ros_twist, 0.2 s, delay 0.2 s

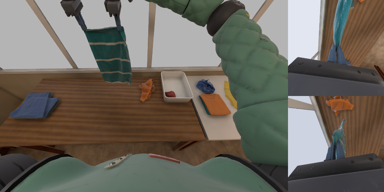R 796 149 593, 18 1 -98, -98 -2 -18, 6. L 792 351 594, 17 0 -99, -99 -2 -17, 5. Base. Head 0 52. Camera 142 6 794, 61 0 -79, 0 -100 0

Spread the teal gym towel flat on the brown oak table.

right_twist: {linear: {x: -0.096, y: 0.010, z: -0.030}, angular: {x: -0.04, y: 0.19, z: 0.00}}
right_gripper: {position: 0.005}
left_twist: {linear: {x: -0.102, y: 0.013, z: -0.031}, angular: {x: -0.03, y: 0.21, z: 0.00}}
left_gripper: {position: 0.007}
cmd_vel: {linear: {x: 0.000, y: 0.000}, angular: {z: 0.00}}
head: {pan: 0.00, tilt: 0.00}
